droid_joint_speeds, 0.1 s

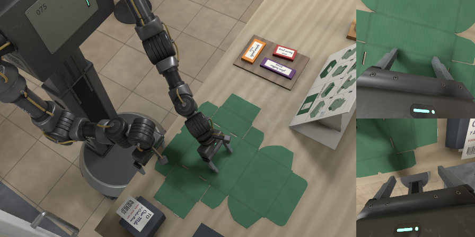R joints 9 -4 -20 101 -1 -112 21, 439 -124 140, 0 0 -100, 0 -100 0, 110. L joints 30 -7 -38 43 8 -45 31, 631 47 18, 52 -2 -85, -4 -100 0, 90. Torso joints 945. Base. Camera 846 -394 1265, -33 35 -88, 83 56 -8

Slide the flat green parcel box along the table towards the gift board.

[-0.01, 0.00, 0.04, 0.00, 0.00, 0.01, -0.04, 0.00, 0.00, 0.22, 0.41, 0.16, -0.44, -0.34, -0.08, 0.18, 0.000, 0.000, 0.000, 0.00]
